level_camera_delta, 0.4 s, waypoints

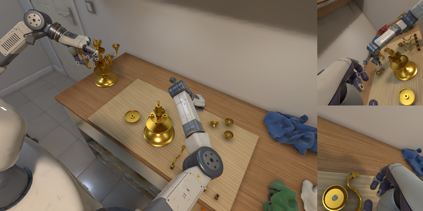R 175 692 600, 2 100 2, 92 -2 38, 11, tips 18 28 106, 18 66 108, 7 44 74, -10 40 66, -21 40 59. L -284 407 610, 29 96 -5, -94 30 15, 25, tips 17 -19 106, 17 -74 107, 6 -44 74, -10 -40 66, -21 -39 60. Base. Camera 1603, -1 74 67, 100 1 0

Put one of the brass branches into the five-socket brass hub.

R500501502498524503501t500500500i500500500m500500500r500500500l500500500 L500500500500500500499t500500500i500500500m500500499r500500499l501500499 B500500500
